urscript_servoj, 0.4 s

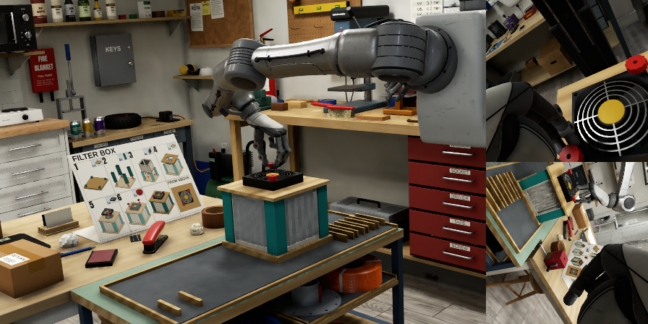R joints 19 68 7 94 104 -77 -87, 625 -522 341, 57 1 -82, 5 100 5, 25, tips 14 22 134, 16 80 135, 7 47 80, -11 43 71. L joints 86 29 -105 47 -38 91 45, 634 76 233, 0 -1 -100, 93 37 0, 19, tips 16 -33 134, 25 -68 135, 7 -69 135, -11 -43 65. Torso joints 801. Base. Camera -639 1319 617, 73 -65 -21, -67 -74 -7
servoj([0.3372, 1.1914, 0.1137, 1.6397, 1.8091, -1.3395, -1.5188]) # right
rq_move(194) # right
set_thumb([0.014, 0.022, 0.134]) # right
set_index([0.016, 0.080, 0.135]) # right
set_middle([0.007, 0.047, 0.080]) # right
set_ring([-0.011, 0.043, 0.071]) # right
servoj([1.5035, 0.5095, -1.8308, 0.8277, -0.6665, 1.5862, 0.7897]) # left
rq_move(208) # left
set_thumb([0.016, -0.033, 0.134]) # left
set_index([0.025, -0.068, 0.135]) # left
set_middle([0.007, -0.069, 0.135]) # left
set_ring([-0.011, -0.043, 0.065]) # left
set_torso([0.801])
set_base([0.000, 0.000, 0.0000])

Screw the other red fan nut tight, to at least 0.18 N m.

servoj([0.3373, 1.1927, 0.1148, 1.6426, 1.8102, -1.3397, -1.5161]) # right
rq_move(193) # right
set_thumb([0.014, 0.022, 0.135]) # right
set_index([0.016, 0.079, 0.135]) # right
set_ring([-0.011, 0.044, 0.070]) # right
servoj([1.6261, 0.3318, -1.9845, 0.7476, -0.9349, 1.7976, 0.0536]) # left
rq_move(246) # left
set_thumb([0.017, -0.051, 0.128]) # left
set_index([0.024, -0.058, 0.132]) # left
set_middle([0.006, -0.060, 0.131]) # left
set_ring([-0.011, -0.045, 0.061]) # left
set_torso([0.800])
set_base([0.000, 0.000, -0.0006])
